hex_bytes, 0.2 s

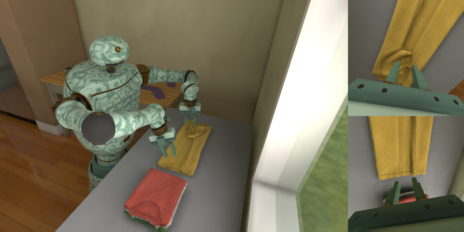R -15 622 666, 33 93 -14, 93 -34 -11, 32. L 94 615 904, 6 100 -2, -99 6 14, 33. Base. Camera 710, 0 53 85, 100 0 0

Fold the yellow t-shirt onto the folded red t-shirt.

8277877A783D812688AEE94C76F7D37CF803680B30800800800
